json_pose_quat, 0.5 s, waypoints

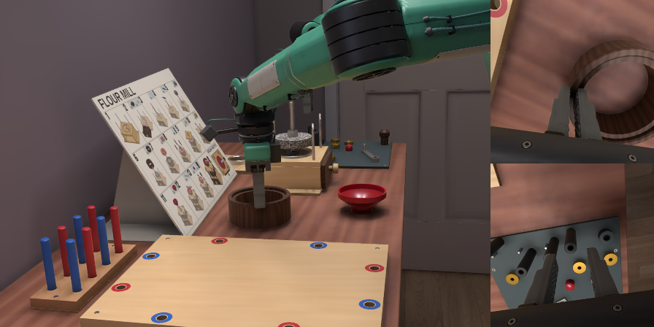R 582 -375 925, 0 0 -100, -1 -100 0, 34. L 588 252 862, -1 1 -100, 25 -97 -1, 7. Base. Camera 317 1379 1253, 24 -93 -26, -97 -24 -6
{"right": {"position": [0.582, -0.375, 0.925], "rotation": [0.000, -1.000, 0.006, 0.002], "gripper": 0.034}, "left": {"position": [0.588, 0.252, 0.862], "rotation": [0.006, -0.992, -0.124, 0.002], "gripper": 0.007}, "base": [0.000, 0.000, 0.000]}

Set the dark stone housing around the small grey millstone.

{"left": {"position": [0.586, 0.230, 0.979], "rotation": [0.004, -0.992, -0.124, 0.001], "gripper": 0.000}}
